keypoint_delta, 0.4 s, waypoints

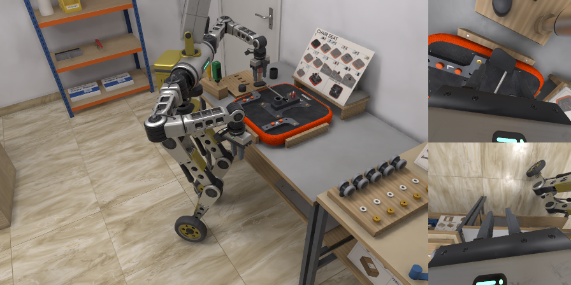R 30 919 1068, 1 100 1, -69 0 72, 26. L 194 969 1800, 1 100 0, 80 -1 60, 58. Base. Camera 1127, -4 62 78, 100 7 0

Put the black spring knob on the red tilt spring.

L403577588473501527522500471 B500500500
